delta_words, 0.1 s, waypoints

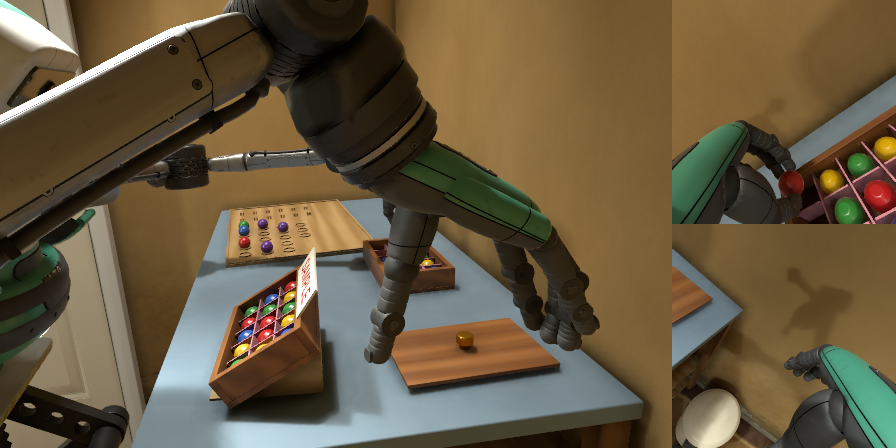R 77 161 285, 0 100 0, 97 0 23, 96, tips 15 -12 123, 21 106 124, 4 106 125, -13 107 122, -28 104 102. L 146 303 1001, 23 97 3, -96 24 -14, 22, tips 15 -27 124, 23 -64 125, 6 -64 126, -10 -42 57, -22 -41 52. Base. Camera 377, -1 28 96, 100 5 0

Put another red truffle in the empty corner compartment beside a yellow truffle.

R right 0i500500500r500500500 L right 3 down 18 near 1 tipaway 0 close 14t501493499i500503499m500504498r501501501l500500500 B500500500
